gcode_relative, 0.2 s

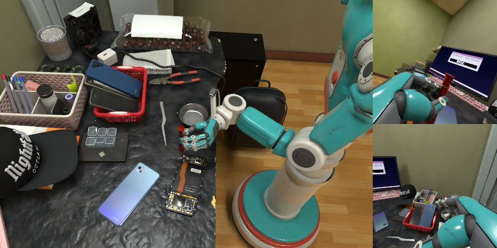R 423 -96 344, -5 79 -61, 99 10 5, 63, tips 10 -8 81, 14 69 82, 3 70 83, -8 70 80, -19 69 68. L 396 234 104, 89 46 -6, 43 -86 -27, 6, tips 13 -26 81, 13 -43 84, 2 -40 83, -8 -38 80, -14 -26 40. Camera 300 585 632, 15 -59 -80, -96 -27 2

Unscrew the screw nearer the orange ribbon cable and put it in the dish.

T1 G91 G1 X-0.3 Y0.0 Z0.2
T2 G91 G1 X-2.1 Y-0.5 Z2.6 A0.2 B-0.1 C-12.7 S0.0
